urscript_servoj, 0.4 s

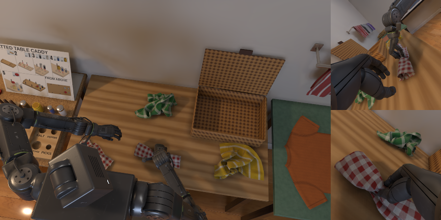R joints -7 30 -31 110 8 -56 42, 377 -142 27, -10 16 -98, 99 5 -10, 0, tips 16 33 104, 18 45 106, 2 38 103, -10 34 100, -23 40 92. L joints 80 45 -129 107 20 6 42, 396 64 132, 5 -30 -95, -16 94 -31, 27, tips 13 -20 104, 17 -59 105, 3 -59 105, -10 -59 102, -23 -61 92. Torso joints 845. Base. Camera -56 -247 1420, 45 6 -89, 14 -99 1
servoj([-0.1308, 0.5296, -0.5492, 1.9238, 0.1442, -0.9856, 0.7270]) # right
rq_move(255) # right
set_thumb([0.016, 0.033, 0.104]) # right
set_index([0.018, 0.045, 0.106]) # right
set_middle([0.002, 0.038, 0.103]) # right
set_ring([-0.010, 0.034, 0.100]) # right
set_little([-0.023, 0.040, 0.092]) # right
servoj([1.4000, 0.7810, -2.2451, 1.8733, 0.3417, 0.1125, 0.7253]) # left
rq_move(170) # left
set_thumb([0.013, -0.020, 0.104]) # left
set_index([0.017, -0.059, 0.105]) # left
set_middle([0.003, -0.059, 0.105]) # left
set_ring([-0.010, -0.059, 0.102]) # left
set_little([-0.023, -0.061, 0.092]) # left
set_torso([0.845])
set_base([0.000, 0.000, 0.0000])

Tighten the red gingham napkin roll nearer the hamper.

servoj([-0.1844, 0.5005, -0.5368, 1.9033, -0.0090, -0.8566, 0.7553]) # right
set_thumb([0.017, 0.066, 0.085]) # right
set_index([0.015, 0.021, 0.095]) # right
set_middle([0.004, 0.032, 0.100]) # right
set_thumb([0.013, -0.019, 0.105]) # left
set_index([0.018, -0.060, 0.105]) # left
set_little([-0.023, -0.060, 0.092]) # left
set_base([0.000, 0.000, -0.0002])
